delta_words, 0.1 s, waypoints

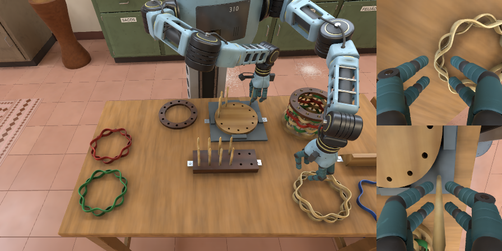R 268 683 735, 0 100 0, 1 0 100, 16, tips 19 -16 131, 19 16 131, -19 16 131, -19 -16 131. L 364 665 361, 0 100 0, 50 0 -87, 31, tips 19 24 131, 19 -23 131, -19 -23 131, -19 23 131. Base. Camera 742, -4 76 65, 100 5 0

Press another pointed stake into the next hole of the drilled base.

R down 1 tipaway 0 close 11t500505500i500495500m500495500r500505500 L left 1 near 1 tipaway 0 close 1t500500500i500500500m500500500r500500500 B501500500
